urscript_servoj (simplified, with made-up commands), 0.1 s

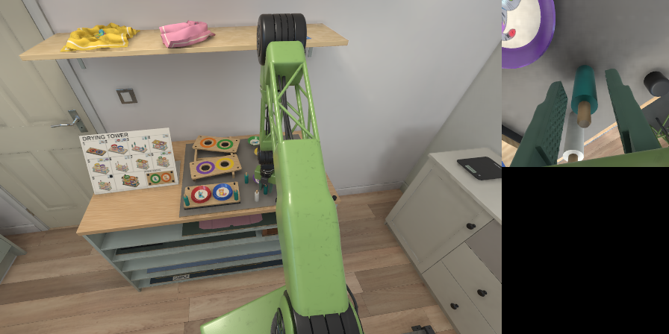R joints 18 55 124 2 1 24, 676 -202 32, 1 0 -100, -70 -71 0, 40. Torso joints 816. Base. Camera 16 162 921, 66 -28 -69, -39 -92 0
servoj([0.3178, 0.9604, 2.1631, 0.0348, 0.0126, 0.4270])
rq_move(157)
set_torso([0.816])
set_base([0.000, 0.000, 0.0000])

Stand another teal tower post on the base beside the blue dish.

rq_move(233)
set_base([0.000, 0.000, 0.0003])
